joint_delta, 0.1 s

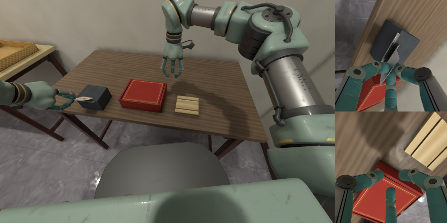R joints 106 13 -103 64 -106 107 26, 596 -72 151, 0 0 -100, -98 18 0, 30, tips 0 -23 147, 20 12 147, -20 11 147. L joints 59 84 -49 129 -130 77 72, 473 375 139, 62 -15 -77, 57 75 32, 0, tips 0 6 146, 9 -5 145, -6 -4 146. Torso joints 265. Base. Camera 99 -5 492, 60 -5 -80, -9 -100 0

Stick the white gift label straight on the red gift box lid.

R500499499499500500499499t500500500i500499500m500500500 L580428517513463652489500t500495498i496502498m507504496 B500500500
